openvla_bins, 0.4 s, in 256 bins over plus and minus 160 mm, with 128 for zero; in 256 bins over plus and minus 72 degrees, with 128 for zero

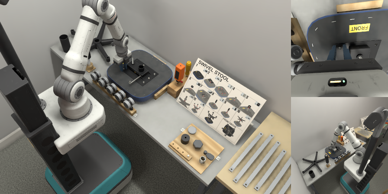R -140 -183 1684, 0 62 78, 71 -55 44, 22. Base. Camera 1965, 0 -62 -79

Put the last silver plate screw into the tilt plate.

139 120 92 128 128 128 57 128 128 128
